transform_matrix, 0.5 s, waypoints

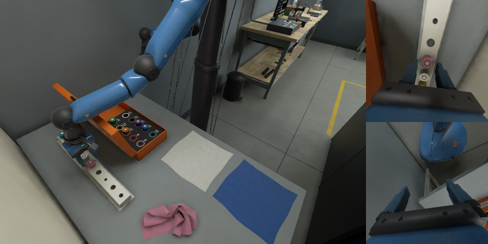R 191 -210 132, 0 0 -100, 0 100 0, 94. L 622 335 80, 0 0 -100, 90 43 0, 45. Base. Camera 474 870 701, -33 -64 -69, -90 43 4
right matrix: -1.000 0.000 0.000 0.191 0.000 1.000 -0.001 -0.210 0.000 -0.001 -1.000 0.132; gripper: 0.094
left matrix: -0.428 0.904 -0.004 0.622 0.904 0.428 0.002 0.335 0.003 -0.002 -1.000 0.080; gripper: 0.045
base: 0.000 0.000 0.000

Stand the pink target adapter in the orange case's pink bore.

right matrix: -1.000 0.000 0.000 0.190 0.000 1.000 0.000 -0.211 0.000 0.000 -1.000 0.132
left matrix: -0.420 0.908 -0.003 0.622 0.908 0.420 0.002 0.335 0.003 -0.002 -1.000 0.056
